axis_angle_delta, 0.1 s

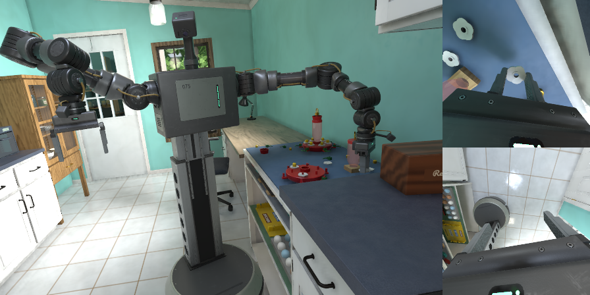R 316 -471 309, 0 0 -100, 0 -100 0, 110. L 521 526 77, 1 1 -100, 36 -93 0, 37. Base. Camera 1171 -406 481, -88 40 -25, 44 89 -10

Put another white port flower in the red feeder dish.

right position: 0.0 0.0 0.0
left position: -2.5 -2.4 1.6; rotation: -0.04 0.05 1.00 8.5; gripper: 3.2
